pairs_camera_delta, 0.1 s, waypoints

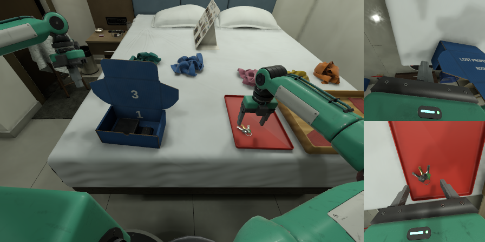R 282 5 692, -2 69 72, 100 1 2, 84. L -410 -148 674, 15 89 42, 98 -9 -16, 0. Base. Camera 1262, 2 -70 -72

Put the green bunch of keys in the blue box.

R: position x=-5 y=+7 z=+13 rotation rx=+0.0 ry=+12.0 rz=+12.2 grip=-3 | L: position x=-1 y=+0 z=+0 rotation rx=+0.7 ry=-0.3 rz=+0.3 | base forward=+0 left=+0 turn_left=+0.0
